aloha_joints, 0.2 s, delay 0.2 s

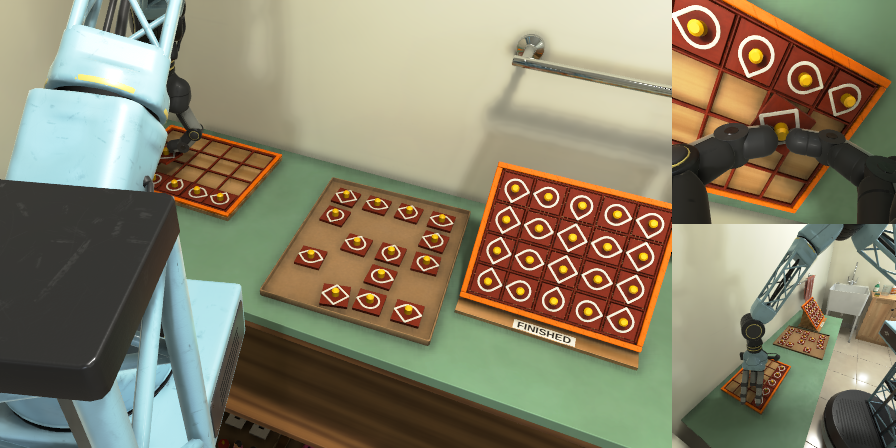R joints 4 52 23 95 -23 37 -66, 754 178 65, -1 8 -100, -9 99 8, 6, tips 0 -17 158, 30 110 168, 0 12 160, -30 111 168. Torso joints 539. Camera -282 -245 772, 76 4 -64, 9 -100 4
[0.065, 0.912, 0.407, 1.650, -0.399, 0.654, -1.147, 0.04, 0.000, -0.017, 0.158, 0.030, 0.110, 0.168, 0.000, 0.012, 0.160, -0.030, 0.111, 0.168, 0.539]

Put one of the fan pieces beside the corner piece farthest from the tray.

[0.013, 1.008, 0.449, 1.514, -0.451, 0.723, -1.271, 0.00, 0.000, -0.016, 0.157, 0.030, 0.110, 0.168, 0.000, 0.010, 0.159, -0.030, 0.110, 0.168, 0.539]
